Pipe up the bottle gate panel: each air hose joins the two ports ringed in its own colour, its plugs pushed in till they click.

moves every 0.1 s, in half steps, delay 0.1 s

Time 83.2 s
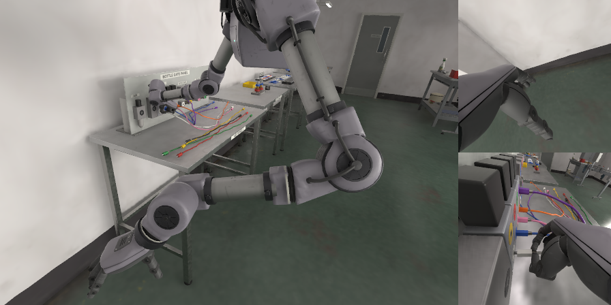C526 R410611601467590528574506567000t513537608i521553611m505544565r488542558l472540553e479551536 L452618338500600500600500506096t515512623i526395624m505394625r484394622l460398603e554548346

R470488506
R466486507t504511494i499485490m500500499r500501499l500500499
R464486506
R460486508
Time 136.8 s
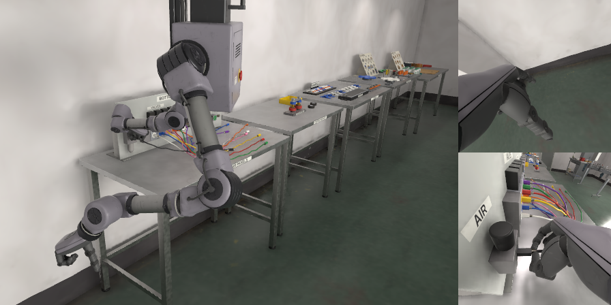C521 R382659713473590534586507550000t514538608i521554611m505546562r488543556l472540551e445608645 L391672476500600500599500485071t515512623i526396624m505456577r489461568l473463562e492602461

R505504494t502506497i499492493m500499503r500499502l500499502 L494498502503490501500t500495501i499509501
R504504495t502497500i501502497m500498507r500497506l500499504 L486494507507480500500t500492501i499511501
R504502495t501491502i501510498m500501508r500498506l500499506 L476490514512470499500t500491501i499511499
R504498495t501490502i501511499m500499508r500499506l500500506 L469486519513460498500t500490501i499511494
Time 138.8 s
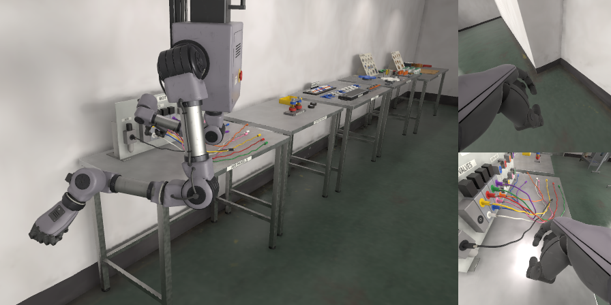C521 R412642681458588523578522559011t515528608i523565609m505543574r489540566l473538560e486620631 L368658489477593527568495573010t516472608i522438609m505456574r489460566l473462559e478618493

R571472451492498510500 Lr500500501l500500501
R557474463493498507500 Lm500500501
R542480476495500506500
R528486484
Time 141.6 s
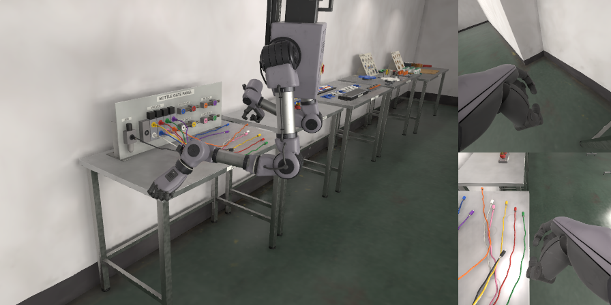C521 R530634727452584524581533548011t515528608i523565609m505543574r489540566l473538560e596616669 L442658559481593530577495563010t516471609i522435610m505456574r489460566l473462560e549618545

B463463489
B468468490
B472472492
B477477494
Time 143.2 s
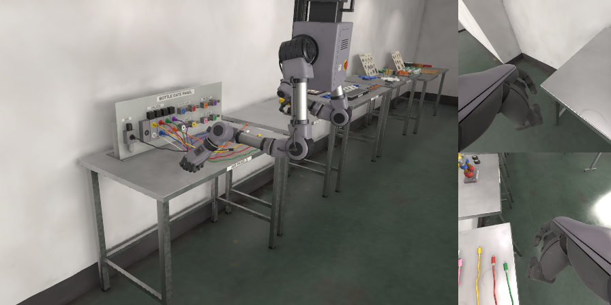C521 R584634770458584534590533529011t515528608i523565609m505543574r489540566l473538560e638616698 L461658625488593533589496545010t516471609i522435610m505456574r489460566l473462560e566618586

B522442431
B523439427
B524435423
B524433420
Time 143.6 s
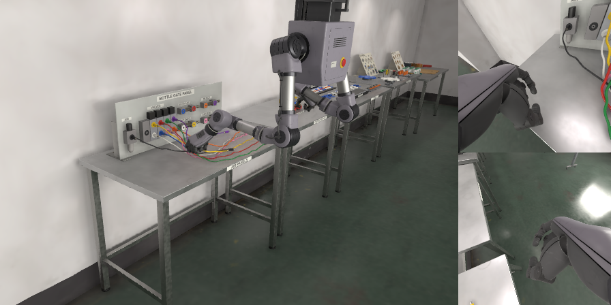C521 R614634796466584542594533509011t515528608i523565609m505543574r489540566l473538560e651616714 L464658680495594535597496525010t516471609i522435610m505456574r489460566l473462560e559618619

B524433420
B524434421
B524434421
B524436422
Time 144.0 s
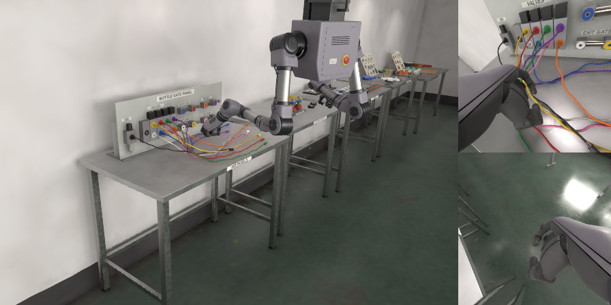C521 R654634817477584548593533486011t515528608i523565609m505543574r489540566l473538560e671616728 L481658741504594535600496501010t516471609i522435610m505456574r489460566l473462560e558618658

B523440428
B521444433
B520447437
B519453443
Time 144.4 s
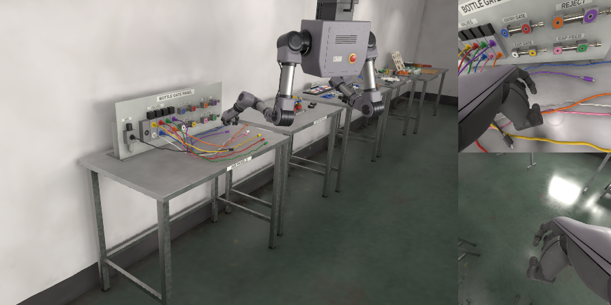C521 R694634827488584552588533467011t515528608i523565609m505543574r489540566l473538560e691616737 L508658790511594533598495480010t516471609i522435610m505456574r489460566l473462560e566618694

B516460451
B514466459
B511472466
B509480475
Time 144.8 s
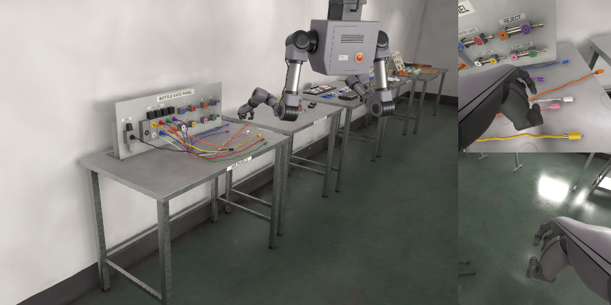C521 R721634829496584553583533454011t515528608i523565609m505543574r489540566l473538560e707616741 L532658819516594532594495466010t516471609i522435610m505456574r489460566l473462560e576618717

B506487484
hold
hold
hold
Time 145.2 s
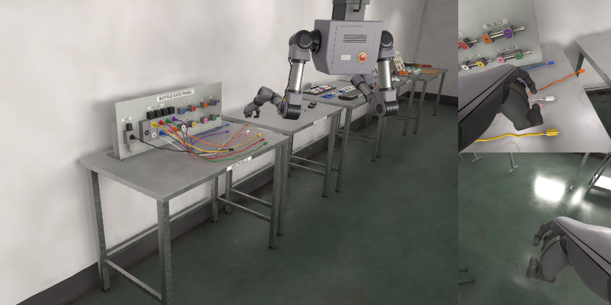C521 R729634829498584554581533451011t515528608i523565609m505543574r489540566l473538560e712616741 L539658827517593531592495462010t516471609i522435610m505456574r489460566l473462560e580618725

hold
hold
hold
hold
L490516510
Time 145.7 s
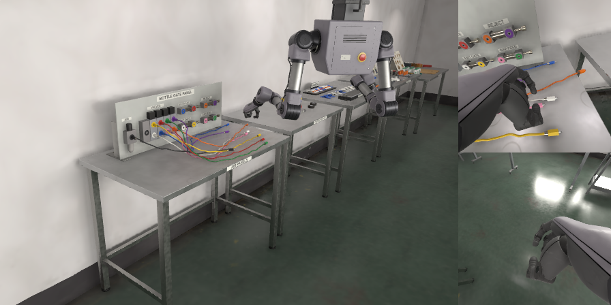C521 R728634829498585553581533451011t515528608i523565609m505543574r489540566l473538560e712616741 L539658826517593531592495462010t516471609i522435610m505456574r489460566l473462560e580618724

L479534522
L466554535
L462566543
L468564534500502500500
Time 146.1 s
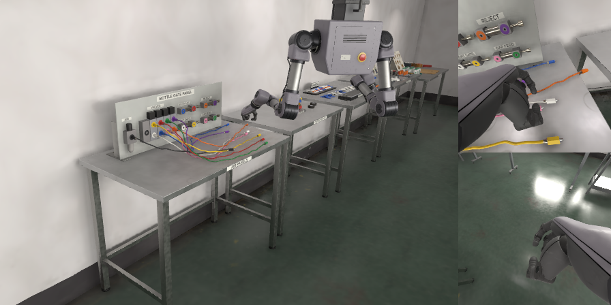C521 R728634829498584553581533451011t515528608i523565609m505543574r489540566l473538560e712616741 L535665830518593531592495462010t516471609i522435610m505456574r489460566l473462560e577619729

L480548521
L491528508
hold
hold
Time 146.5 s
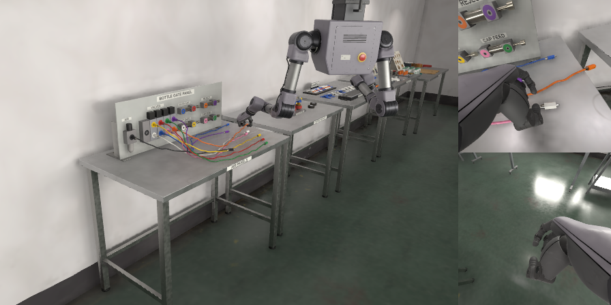C521 R728634829498584553581533451011t515528608i523565609m505543574r489540566l473538560e712616741 L530676836518593531592495461010t516471609i522435610m505456574r489460566l473462560e575619736

hold
L498512501500502500500
L496526505500506500500
L498542508500510500500
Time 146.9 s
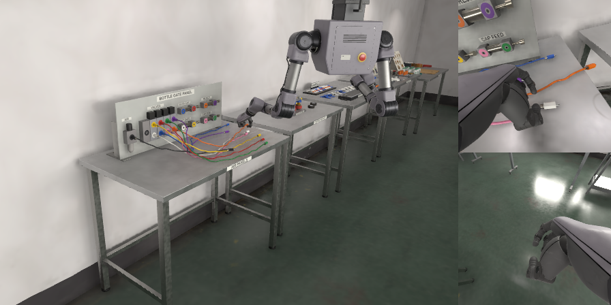C521 R728634829498585553581533451011t515528608i523565609m505543574r489540566l473538560e712616741 L529678836518593530592495460010t516471609i522435610m505456574r489460566l473462560e575619736

L501552512500512500500
L504550509
L502536506501502502500
L501518502
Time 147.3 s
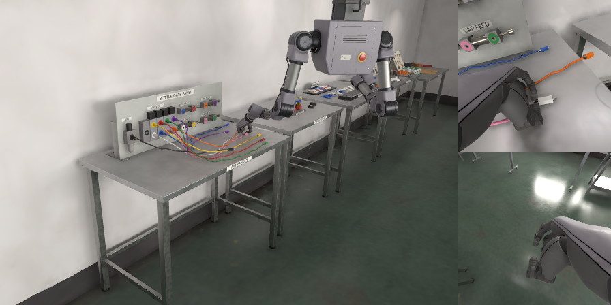C521 R728634829498584553581533451011t515528608i523565609m505543574r489540566l473538560e712616741 L530688838520593529589495454010t516471608i522435610m505456574r489460566l473462560e574620740

hold
L501504497
Lt499501501
Lt499499501i500501500
Lt499495500i499505500
hold
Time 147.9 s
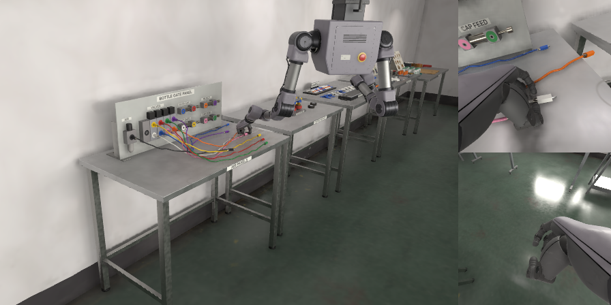C521 R728634829498584553581533451011t515528608i523565609m505543574r489540566l473538560e712616741 L530689838520593530589496454010t516471608i522436609m505456574r489460566l473462560e575620741

Li499505500
Li500505500
Li500505500
Lt500498501i500505500
